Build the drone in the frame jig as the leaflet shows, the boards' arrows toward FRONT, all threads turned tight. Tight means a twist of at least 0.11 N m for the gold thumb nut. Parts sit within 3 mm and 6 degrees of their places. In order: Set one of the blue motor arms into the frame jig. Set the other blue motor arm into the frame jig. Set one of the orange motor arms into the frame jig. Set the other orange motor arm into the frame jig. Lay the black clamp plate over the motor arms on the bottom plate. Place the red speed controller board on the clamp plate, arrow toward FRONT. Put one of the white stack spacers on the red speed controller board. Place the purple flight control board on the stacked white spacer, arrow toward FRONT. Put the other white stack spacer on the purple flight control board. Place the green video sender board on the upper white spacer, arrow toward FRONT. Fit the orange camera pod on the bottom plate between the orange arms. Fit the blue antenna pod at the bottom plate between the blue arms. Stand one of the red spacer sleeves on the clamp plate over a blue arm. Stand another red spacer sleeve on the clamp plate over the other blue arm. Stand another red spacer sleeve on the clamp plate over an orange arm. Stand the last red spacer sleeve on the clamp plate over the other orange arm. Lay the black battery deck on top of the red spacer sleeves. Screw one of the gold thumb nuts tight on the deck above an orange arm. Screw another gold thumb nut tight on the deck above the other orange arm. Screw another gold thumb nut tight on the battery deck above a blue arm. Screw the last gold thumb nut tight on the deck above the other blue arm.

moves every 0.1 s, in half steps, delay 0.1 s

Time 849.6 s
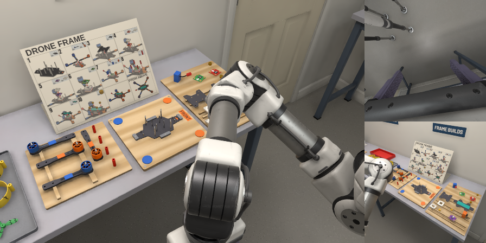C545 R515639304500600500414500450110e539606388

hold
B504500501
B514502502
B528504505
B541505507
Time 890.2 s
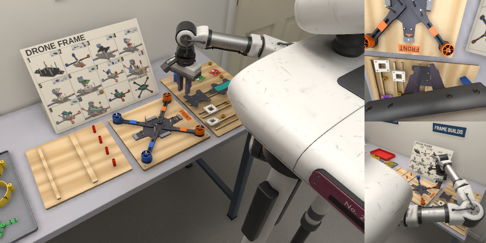C545 R511681477500600500424500565022e599636463

R545524531500532500500
R525526517500518498500
R509518506
R502508502
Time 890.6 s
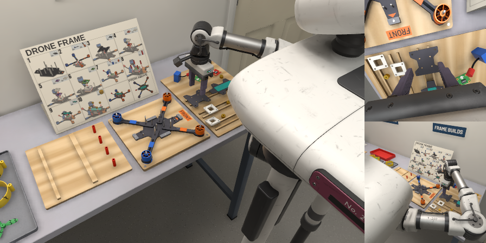C545 R521686484500600500443500582057e608638459

hold
hold
R500516500
R500530502
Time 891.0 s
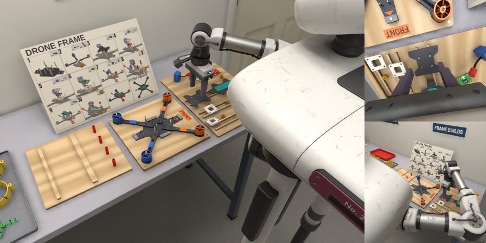C545 R521687484500600500443500582057e608639459

R502540502
R500538502
R500532500
R500524500500500502480
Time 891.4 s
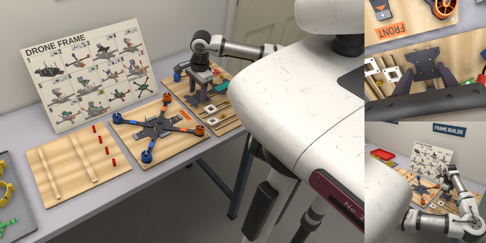C545 R522694485500600500443500582057e608642459

R500514500
hold
hold
hold
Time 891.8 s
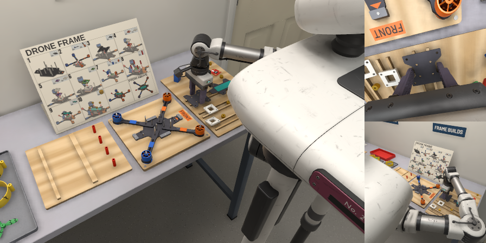C545 R521696485499600500443500582048e608644459

hold
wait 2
R498478498
R495454495
R483434482
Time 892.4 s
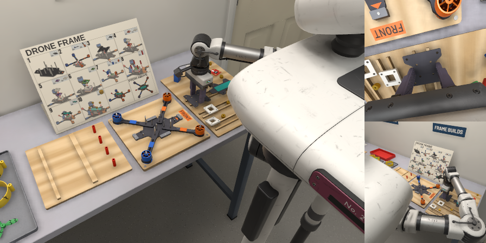C545 R521693484499600500443500582047e608641459

R468432465
R447448439
R430470419
R420488407
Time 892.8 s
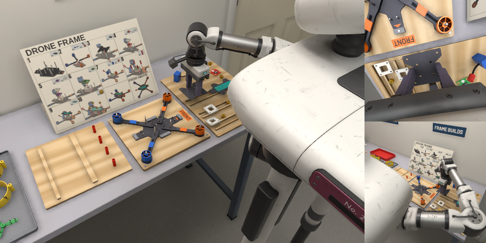C545 R513682475499600500443500582047e601635462

R416496407e423492528
R416500407e414494526
R420500407e410490522
R432502420e415494516
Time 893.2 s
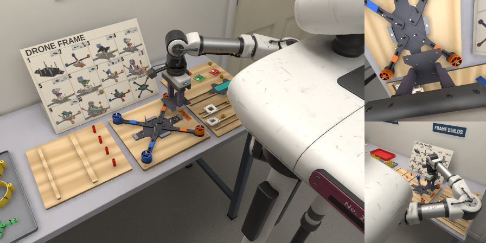C545 R496681457500600500443500582047e584632467

R445506435500500500500e431494511
R462512456e450500507
R477516473
R490510490
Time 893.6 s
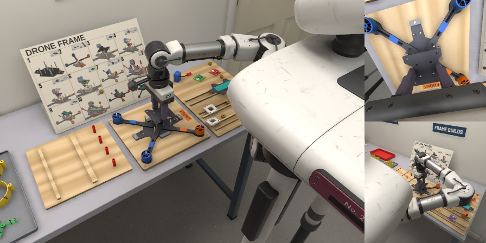C545 R487682445500600500443500582047e574632469

hold
R500500500
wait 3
R502502500
R502506500
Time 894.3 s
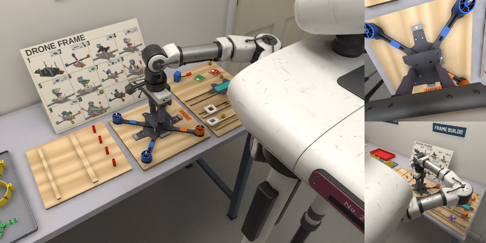C545 R485683444500600500443500582047e572632469

R502512500
R500512500
R500512500
R500512500
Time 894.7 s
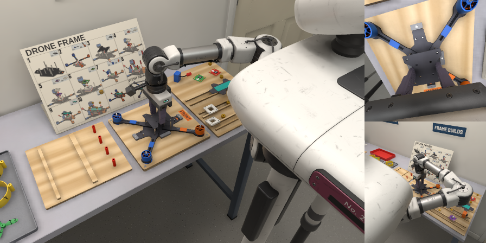C545 R486685444500600500443500582047e572633469

R500514498
R500512500
R500512500
R500512500
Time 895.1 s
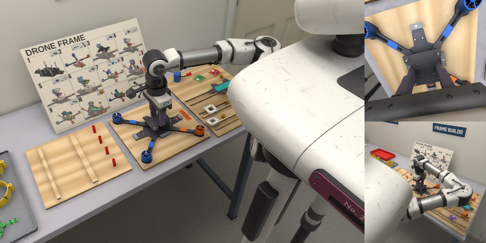C545 R486688444500600500443500582047e572635469

R500512500
R500512500
R500512500
R500512500
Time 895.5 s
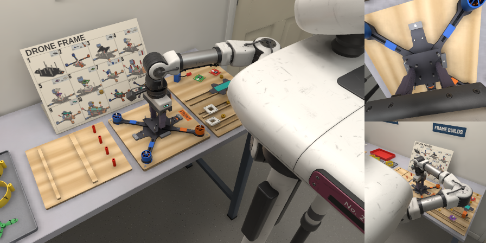C545 R486690444500600500443500582047e572636470

R500512500
R500512500
R500512500
R500512500
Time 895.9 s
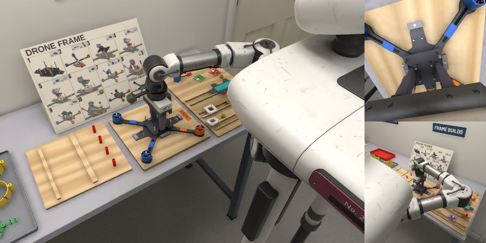C545 R486693444500600500443500582047e572637470

R500512500
R500508500
R500504500
hold
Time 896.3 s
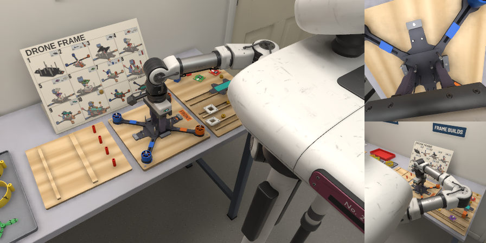C545 R486695444500600500443500582047e572638470

hold
R500500500
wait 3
R500500500500500500510
R500500500500500500508
hold
hold
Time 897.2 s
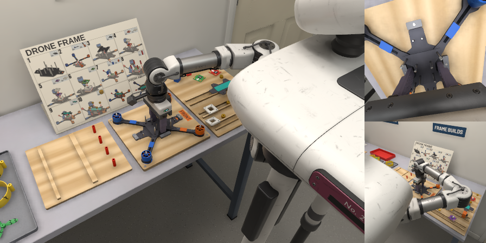C545 R486695444500600500443500582057e573638470

R500492500
R500468500
R502446502
R506434509
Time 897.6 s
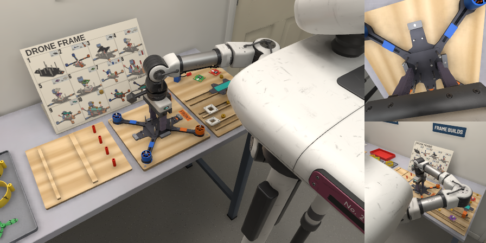C545 R486689444500600500443500582055e573635469

R519438528500498500500
R537452560500494500500
R558472591500492500493
R569488607500492500500
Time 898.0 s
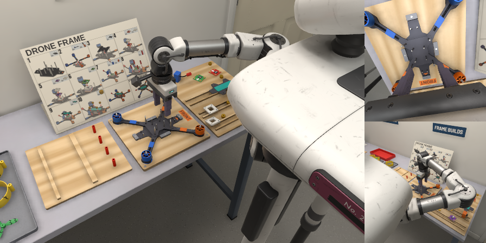C545 R493679455499600500440500580055e582631468

R572498612500492498500
R574500614500492498500
R573502616500490500500e556518482
R574502614500490500500e550518483
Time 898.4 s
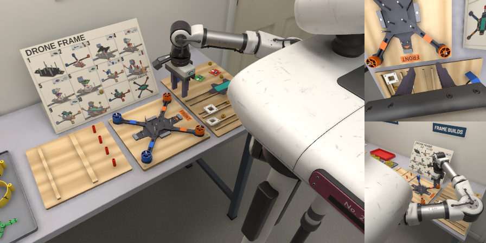C545 R508679478500600500435500576048e596634464

R574502614502490500500e539514485
R574500614502492498500
R574500614500492498500
R574500614500490498500
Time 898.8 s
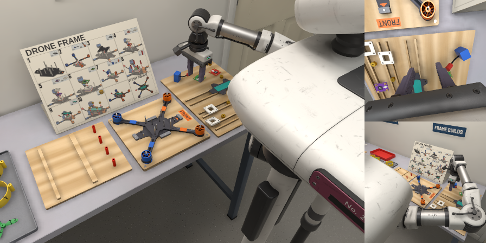C545 R521679498500600500431500573048e602636461

R572502614502490500500
R572504614502492500500
R567512607502492500500
R554528588502492498500
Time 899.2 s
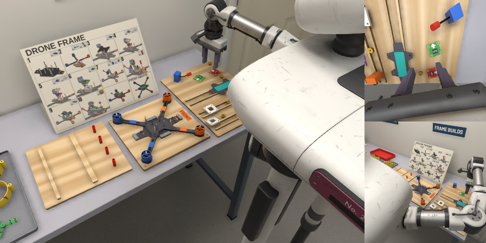C545 R538680523499600499426500568048e603636461

R539540562502494498500
R520542534
R507532516
R499516504
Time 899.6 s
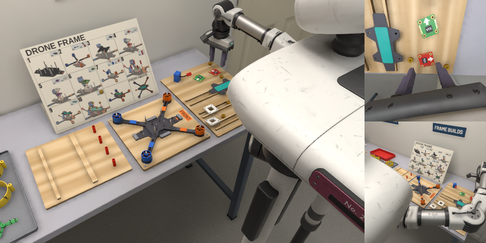C545 R544687532500600500425500566048e601638462

hold
hold
hold
R496514499
R494530499
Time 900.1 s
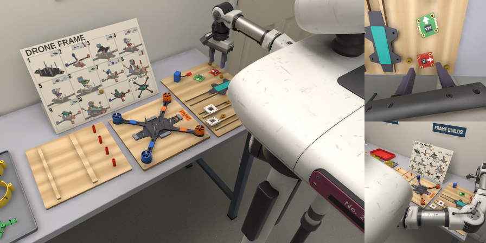C545 R544688532500600500425500566048e601639462

R494540497
R496538497
R498532500
R498524500500500500485
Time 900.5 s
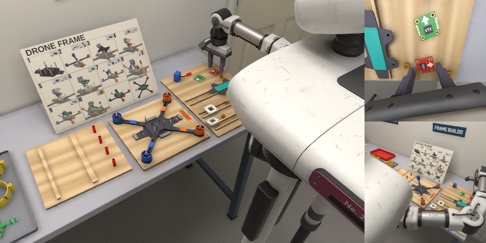C545 R543695532500600500425500566048e601642462

R500514500
hold
hold
hold
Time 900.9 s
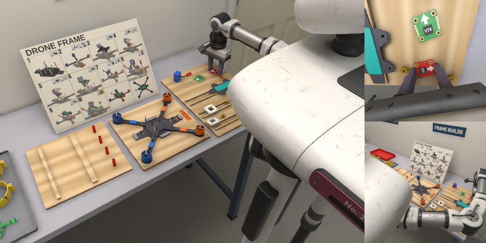C545 R542698532500600500425500566041e601644462

hold
R500476500
R497450495500502500500
R489422484500512500500
R478416467500522500500
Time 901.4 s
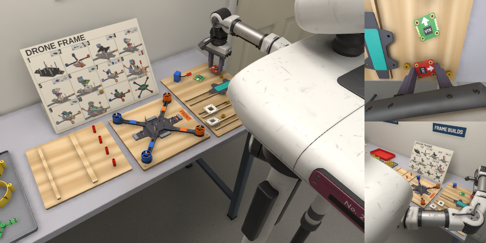C545 R542691531500600500426500567041e601641462

R462428442500540500500e507472495
R447454416500556500500
R434480398498568502500
R429494391498574502500
